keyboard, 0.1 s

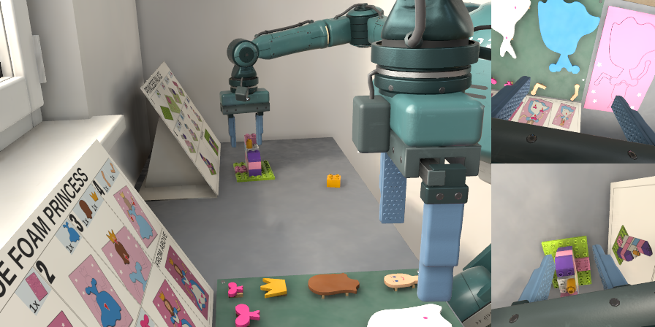R -13 351 1198, 0 100 1, -98 0 -18, 52. L 120 192 361, 0 100 0, -3 0 -100, 110. Base. Camera 461, -1 32 95, 100 4 0

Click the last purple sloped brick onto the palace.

R> a3 f3 s23 q2
